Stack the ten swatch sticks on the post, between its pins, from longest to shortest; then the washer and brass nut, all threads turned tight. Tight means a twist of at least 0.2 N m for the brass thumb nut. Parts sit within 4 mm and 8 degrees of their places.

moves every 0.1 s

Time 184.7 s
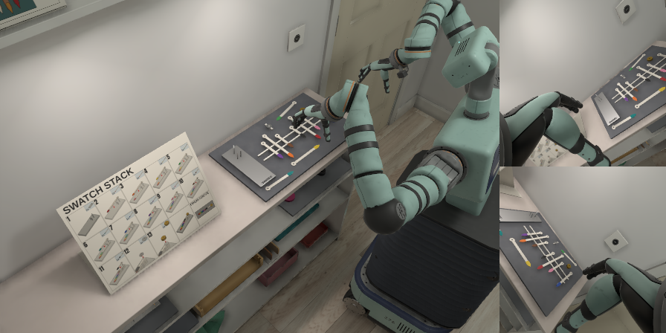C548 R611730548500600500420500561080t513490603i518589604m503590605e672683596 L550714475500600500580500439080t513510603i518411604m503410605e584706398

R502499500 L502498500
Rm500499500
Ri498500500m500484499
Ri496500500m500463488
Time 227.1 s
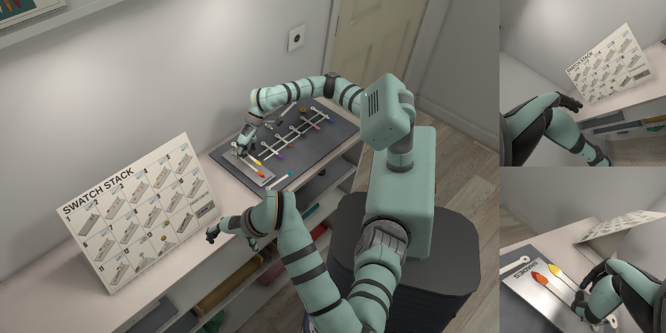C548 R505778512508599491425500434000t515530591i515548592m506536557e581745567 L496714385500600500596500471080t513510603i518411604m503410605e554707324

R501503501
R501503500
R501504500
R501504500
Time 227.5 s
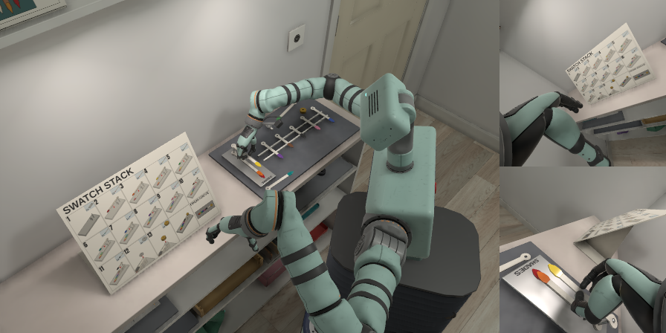C548 R505780512508599491425500434000t515530591i515548592m506536557e581746567 L496714385500600500596500471080t513510603i518411604m503410605e554707324

hold
hold
hold
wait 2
R501506500
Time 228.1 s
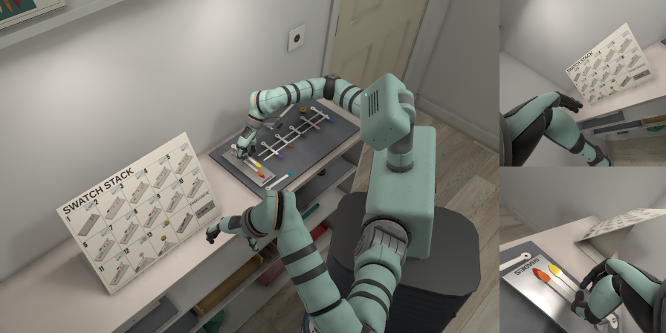C548 R505780512508599491425500434000t515530591i515548592m506536557e581746567 L496714385500600500596500471080t513510603i518411604m503410605e554707324

R501514500
R501517500
R501514500500500501500t501502499i500498499
R502508500t500501500i500499500
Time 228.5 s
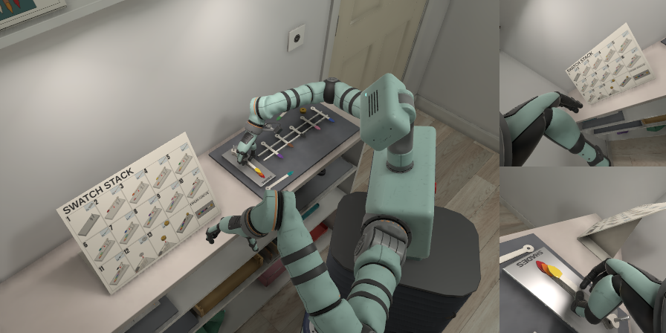C548 R505787512508599492425500434000t515530591i515548592m506536557e582750566 L496714385500600500596500471080t513510603i518411604m503410605e554707324

Rt500499500i500501500
R501499500t500498500i500502500
Rt500497500i500503500
Rt500497500i500503500m500500502
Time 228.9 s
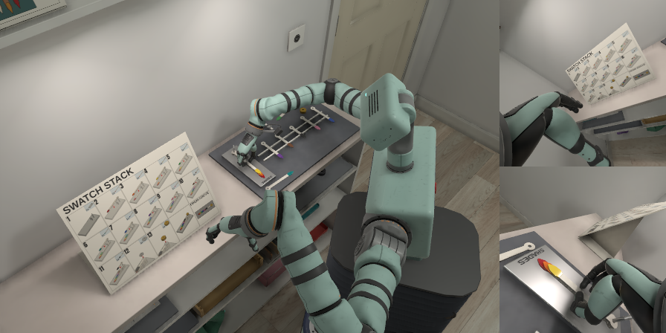C548 R505788512507599492425500434002t515528591i515550592m506536557e582751566 L496714385500600500596500471080t513510603i518411604m503410605e554707324

Rm500500503
Rm500500504
hold
hold
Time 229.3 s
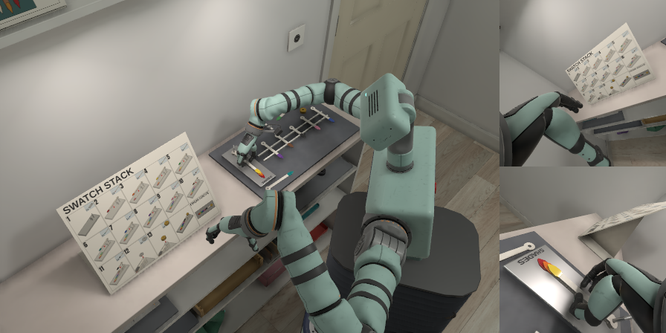C548 R505788512507599492425500434005t515527591i515552592m506536561e582751566 L496714385500600500596500471080t513510603i518411604m503410605e554707324

R502486501504501504500
R505476505508503507500m500500501
R514481522507512505500
R522491540503521503500
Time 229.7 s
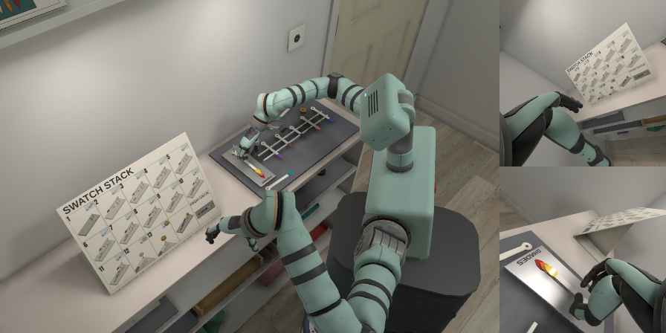C548 R507782517500600500420500440005t515526591i515552592m506536562e587745570 L496714384500600500596500471080t513510603i518411604m503410605e554707324

R527496551501526501500
R529498556501528500500
R529499556502529500500
R529499555502529500500
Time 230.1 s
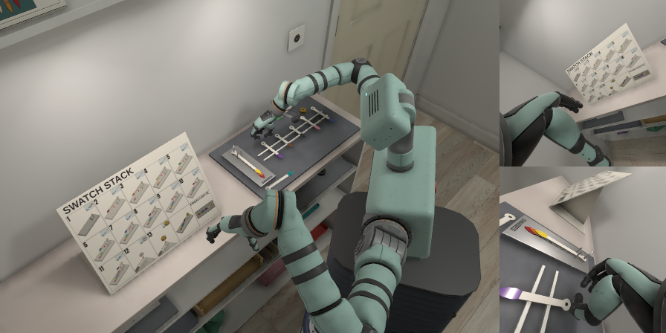C548 R519781540499600502402499479005t515526591i515552592m506536562e609735577 L497714385500600500596500471080t513510603i518411604m503410605e554707324

R529499555501529500500
R529499556502529499500
R529499556502529499500
R528499555501529499500
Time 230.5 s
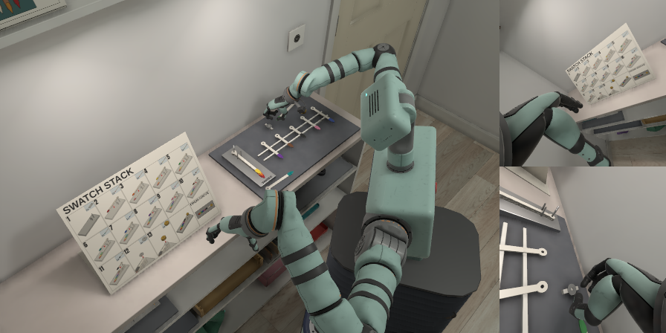C548 R532781565501600504403500523005t515526591i515552592m506536562e625720577 L496714385500600500596500471080t513510603i518411604m503410605e554706324

R526501550501527499500
R523505544502523499500
R518507534502518499500
R512507523501512499500
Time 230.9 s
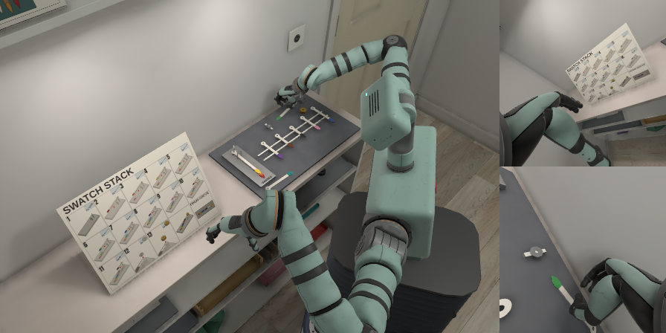C548 R542783584503600504416500555005t515526591i515552592m506536562e630711574 L496714385500600500596500471080t513510603i518411604m503410605e554706324

R506504511501506500500
R503501504501502500500
hold
R501498499
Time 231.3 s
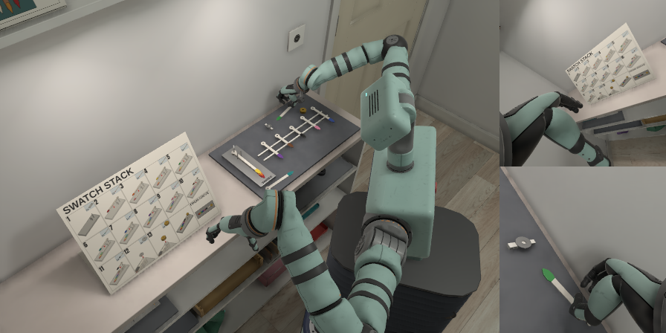C548 R544785587503600505420500559005t515526591i515552592m506536562e630711574 L496714385500600500596500471080t513510603i518411604m503410605e554706324

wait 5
R501499499
hold
hold
R500509498
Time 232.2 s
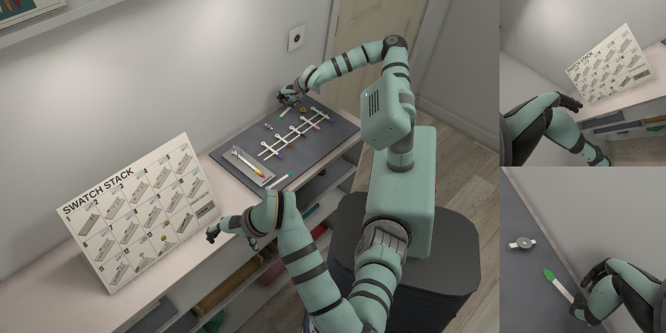C548 R544785587504600505419500559005t515526591i515552592m506536562e630712574 L496714385500600500596500471080t513510603i518411604m503410605e554706324

R499519497
R499519498
R500515499
R501508499
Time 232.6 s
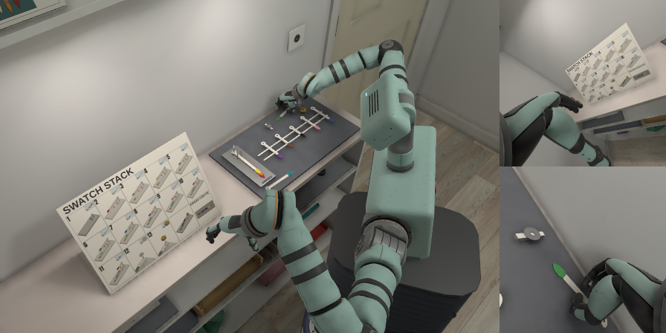C548 R543793586504600505420500559005t515526591i515552592m506536562e629718576 L496714385500600500596500471080t513510603i518411604m503410605e554706324

hold
hold
Rt500503500i500497500
Rt500505500i500495500
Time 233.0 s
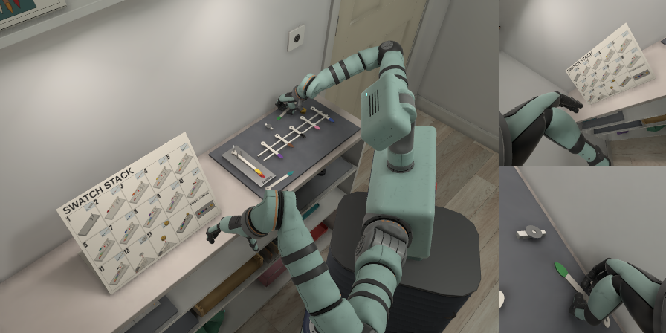C548 R543793586503600505419500559004t515528591i515551591m506536562e628718576 L496714385500600500596500471080t513510603i518411604m503410605e554706324

hold
Ri501496501
Rt500499499i500499500
Rt500500499i500498499m500500498
hold
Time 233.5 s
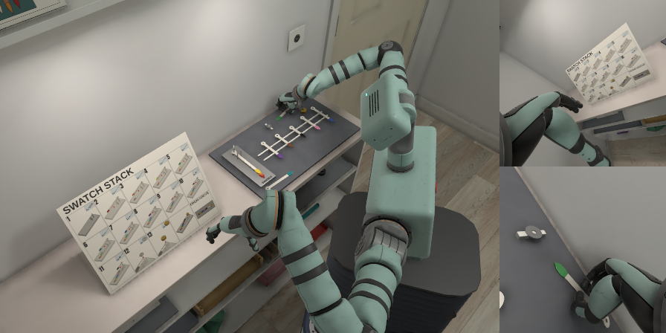C548 R543793586503600505419500559000t515530590i515549591m506536562e628718576 L496714385500600500596500471080t513510603i518411604m503410605e554706324

Rt500502499i500498499m500500497
hold
Rm500500498
Rm500500498
R501498499
R501489499
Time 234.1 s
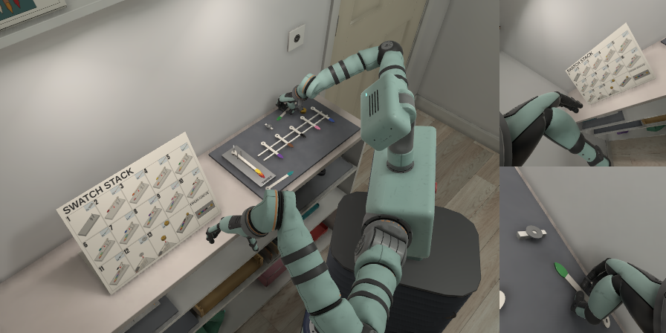C548 R543793586504600505420500559000t515530590i515548591m506536558e628718576 L496714385500600500596500471080t513510603i518411604m503410605e554706324

R501477500
R501465499
R499459496500498500500
R493464485499492500500
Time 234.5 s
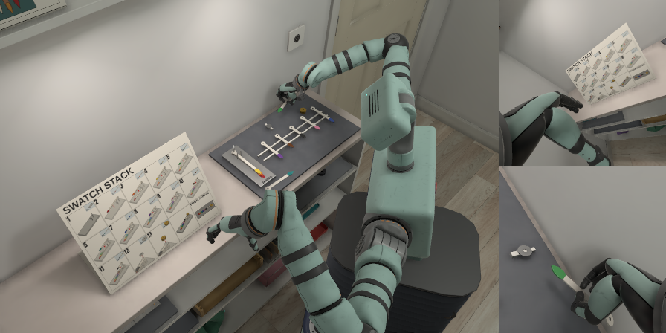C548 R542778584503600505418500557000t515530590i515548591m506536558e630710574 L497714385500600500596500471080t513510603i518411604m503410605e554706324

R487474474499487500500
R484486469499484500500
R484496467499482501500
R484499466499481501500
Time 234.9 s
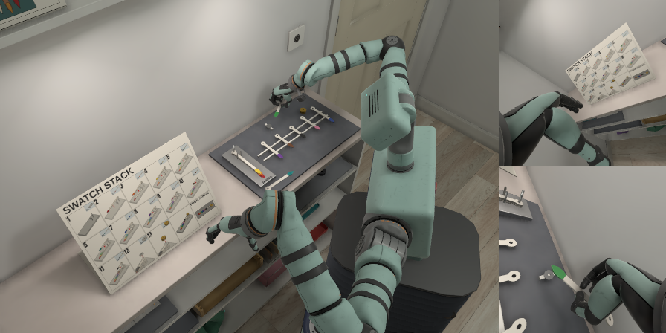C548 R535774571502600505406500535000t515530590i515548591m506536558e628713575 L496714385500600500596500471080t513510603i518411604m503410605e554706324

R484499466499481500500
R483499465499482500500
R483499466499482501500
R483499466499482501500
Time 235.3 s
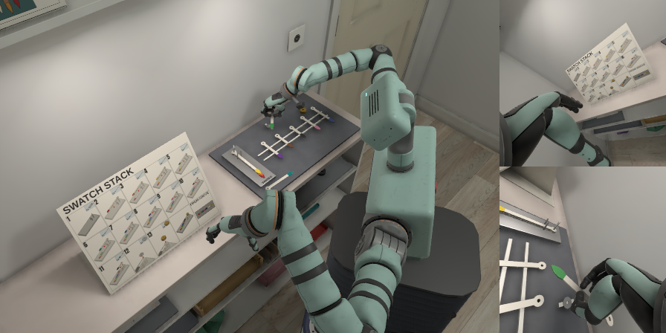C548 R527774556500600504400500507000t515530590i515548591m506536558e621723578 L496714385500600500596500471080t513510603i518411604m503410605e554706324

R483499466499482500500
R483499466498482500500
R483499466498481500500
R484500466499481500500
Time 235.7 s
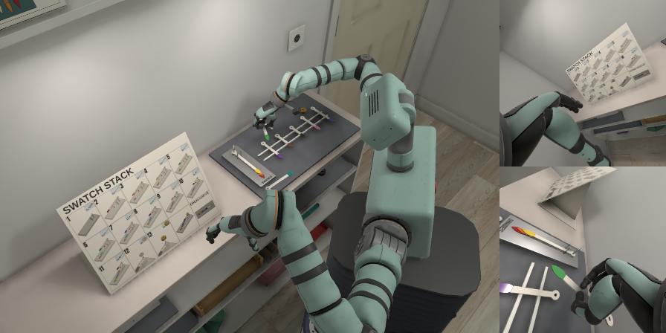C548 R518774541500600502402501478000t515530590i515548591m506536558e609733578 L496714385500600500596500471080t513510603i518411604m503410605e554706324

R483499466499482501500
R483499466499482501500
R483499466499482500500
R483498466499482500500
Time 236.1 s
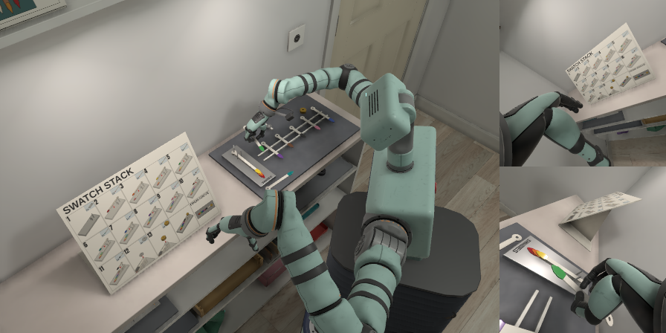C548 R510774526500600501412501452000t515530590i515548591m506536558e595741574 L496714385500600500596500471080t513510603i518411604m503410605e554706324

R484499467499482500500
R486499470499484500500
R488498474499486500500
R493498485
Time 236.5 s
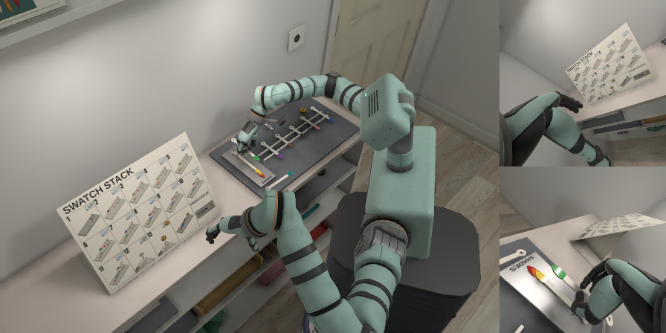C548 R504775513501600500425501433000t515530590i515548591m506536558e582745568 L496714385500600500596500471080t513510603i518411604m503410605e554707324

R498499495500498501500
hold
hold
hold
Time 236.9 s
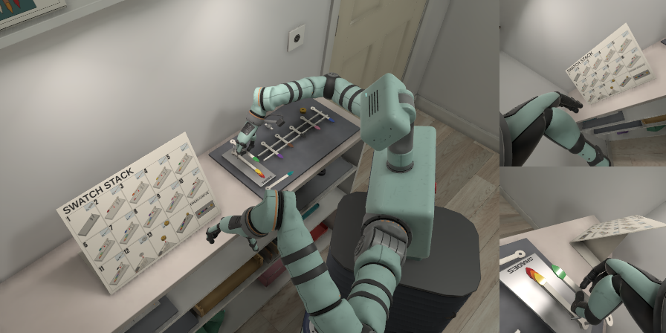C548 R503775513500600500426500433000t515530590i515548591m506536558e580745567 L496714385500600500596500471080t513510603i518411604m503410605e554707324

hold
hold
hold
R502498501
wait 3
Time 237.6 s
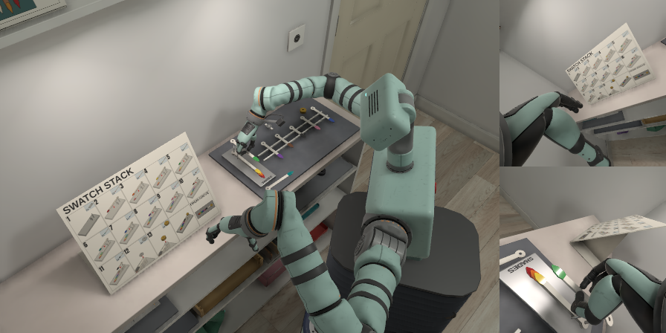C548 R504775513500600500426500433000t515530590i515548591m506536558e581745567 L496714385500600500596500471080t513510603i518411604m503410605e554707324

R502504500498501499500
R502508500497503498500
R502506500
R502504500
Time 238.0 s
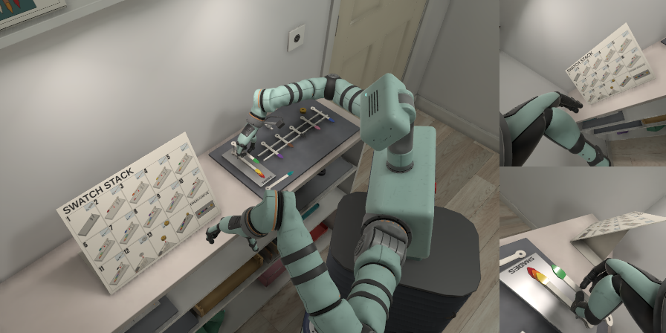C548 R504777513502600497424500435000t515530590i515548591m506536558e581747567 L496714385500600500596500471080t513510603i518411604m503410605e554707324

R501504500
R501504501
R501503501
R501503500
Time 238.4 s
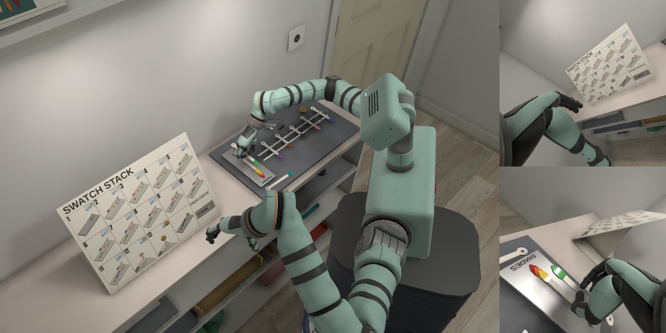C548 R504780513502600497424500435000t514530590i515548591m506536558e582748567 L496714385500600500596500471080t513510603i518411604m503410605e554707324

hold
hold
hold
hold
hold
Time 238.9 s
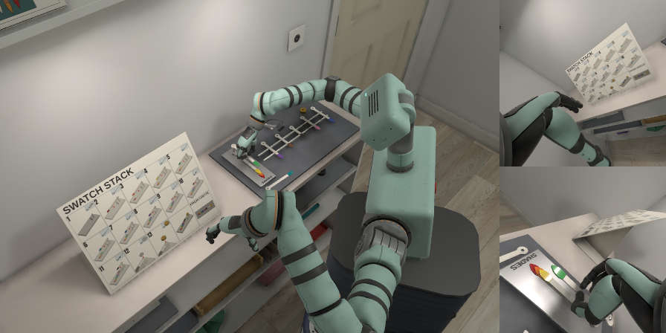C548 R504780513502600497424500435000t514530590i515548591m506536558e582748567 L496714385500600500596500471080t513510603i518411604m503410605e554707324

R501506500
R501513500
R501515500500500499500
R501513500t501501500
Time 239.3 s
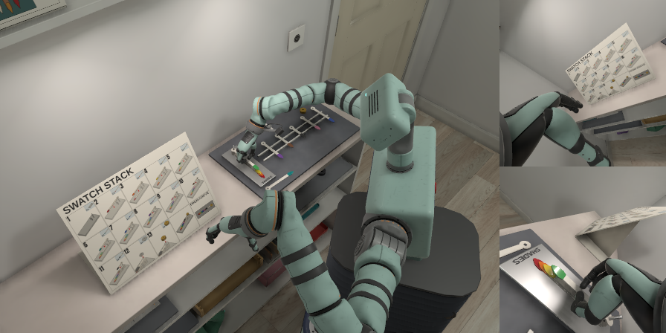C548 R504786513503600497424500435000t514530590i515548591m506536558e582751566 L496714385500600500596500471080t513510603i518411604m503410605e554707324

R501507500i500499500
Rt500499500i500501500
Ri500502500
Rt500497500i500503500
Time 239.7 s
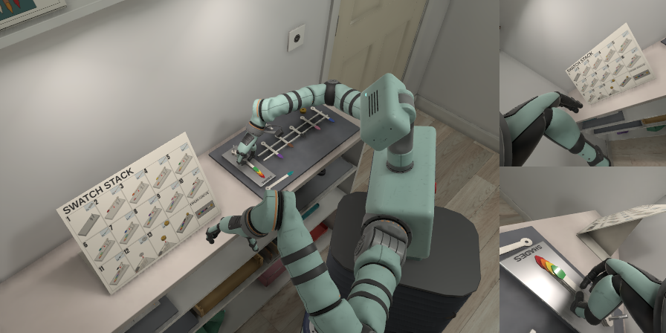C548 R504787513503600497424500435001t515529590i515549591m506536558e582752566 L496714385500600500596500471080t513510603i518411604m503410605e554707324

Ri500503500m500500502
Rt500498500m500500503
Rm500500504
hold
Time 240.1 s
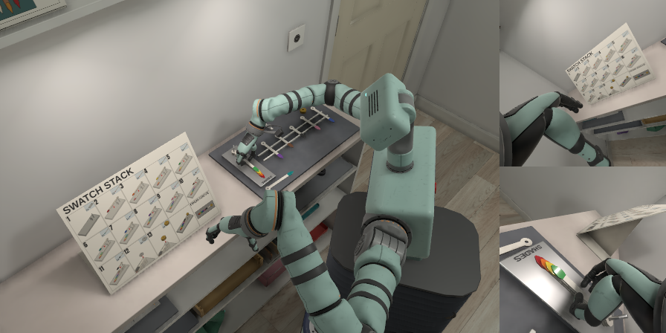C548 R504787513503600497424500435005t515527590i515552591m506536561e582752566 L496714385500600500596500471080t513510603i518411604m503410605e554707324

hold
hold
R503486499501498502500
R506475498503493503500
R514481494502482502500
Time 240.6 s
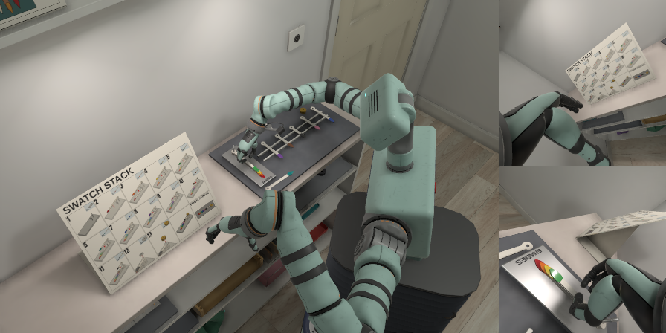C548 R505782512500600500427500431005t515526590i515552591m506536562e582749567 L496714385500600500596500471080t513510603i518411604m503410605e554707324

R522492490501471502500
R524497489501466501500
R524499489500464501500
R525499489500464501500
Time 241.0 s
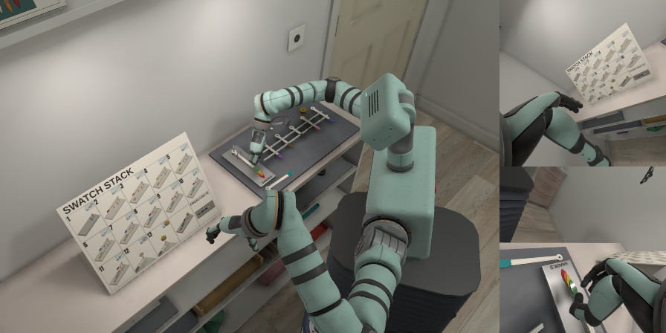C548 R514780508497600501467500405005t515526590i515552591m506536562e582750567 L496714385500600500596500471080t513510603i518411604m503410605e554707324

R525499489500465501500
R525499488500465500500
R525500488500464500500
R525503489500464501500
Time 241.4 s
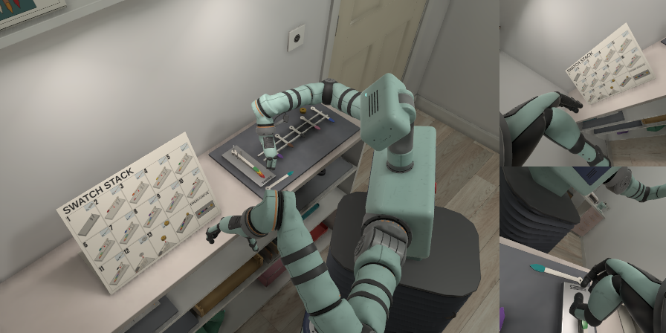C548 R525781502495600499520500402005t515526590i515552591m506536562e578750564 L496714385500600500596500471080t513510603i518411604m503410605e554707324

R525506489499465501500
R522508490499470500500e489508490
R517508493500477500500
R509505496500487500500
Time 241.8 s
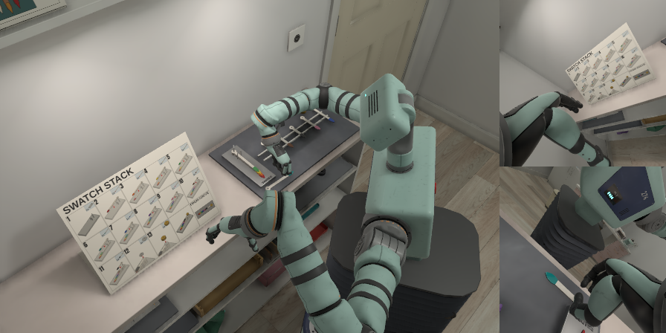C548 R534784498495600496561500421005t515526590i515552591m506536562e575752561 L496714385500600500596500471080t513510603i518411604m503410605e554707324

R503500499
R502499500500499499500
hold
hold
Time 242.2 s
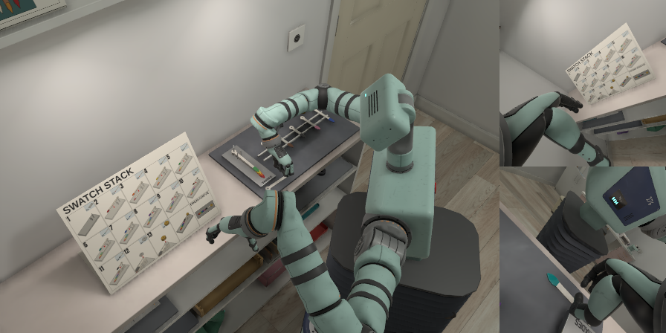C548 R534785498496600496564500423005t515526590i515552591m506536562e574752561 L496714385500600500596500471080t513510603i518411604m503410605e554707324

hold
R501508500
R502518500
R502520500
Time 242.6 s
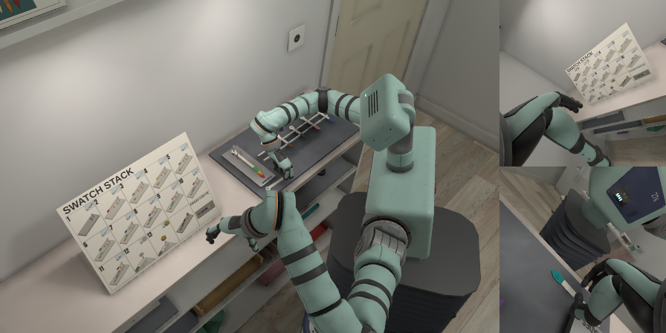C548 R534790497496600496564500423005t515526590i515552591m506536562e575755560 L496714385500600500596500471080t513510603i518411604m503410605e554707324

R501516500
R501508500
hold
Ri499501501
Rt500503500i500498501
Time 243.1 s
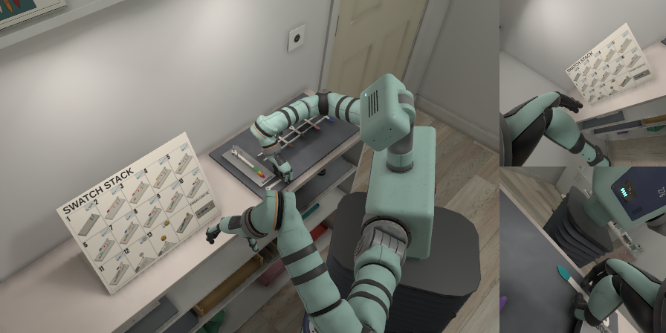C548 R534793497496600496564500423005t515526590i515552591m506536562e575758559 L496714385500600500596500471080t513510603i518411604m503410605e554707324

Rt500505500i500496501
Ri500496500
Rt500504500i501495500
Rt500498500i500499500
Rt500500499i500498499
Rm500500498
